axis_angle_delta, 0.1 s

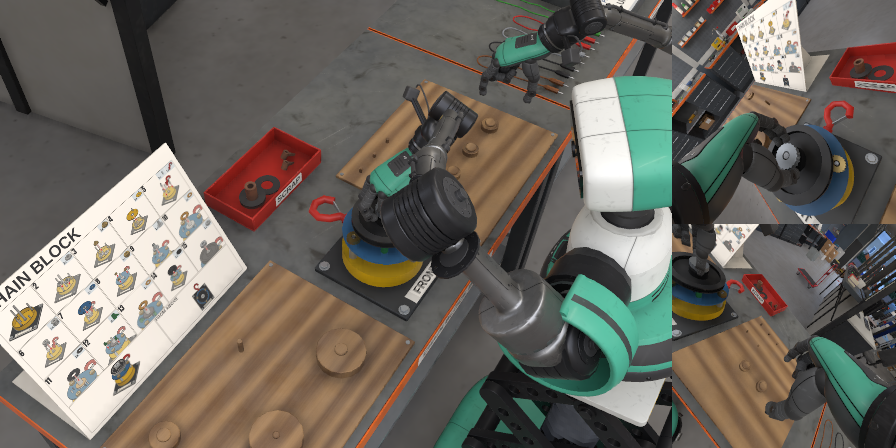R 363 -265 1104, 1 0 -100, 94 34 1, 47, tips 15 4 124, 15 89 126, 7 43 74, -10 40 66, -21 39 59. L 432 65 1039, 1 0 -100, -50 -87 0, 43, tips 15 -18 125, 24 -75 125, 6 -76 125, -10 -40 66, -22 -39 60. Base. Camera 23 837 2048, 35 -53 -77, -83 -56 0

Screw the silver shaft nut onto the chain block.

right position: -0.1 0.1 0.0; gripper: 4.7; thumb: 0.0 0.0 0.0; index: 0.0 0.0 0.0; middle: 0.0 0.0 0.0; ring: 0.0 0.0 0.0; little: 0.0 0.0 0.0
left position: 0.0 0.0 0.1; rotation: 0.13 -0.33 0.94 0.5; gripper: 4.3; thumb: 0.0 0.0 0.0; index: 0.0 0.1 0.0; middle: 0.0 0.0 0.0; ring: 0.0 0.0 -0.1; little: 0.0 0.0 0.0
base: 0.0 0.0 0.0
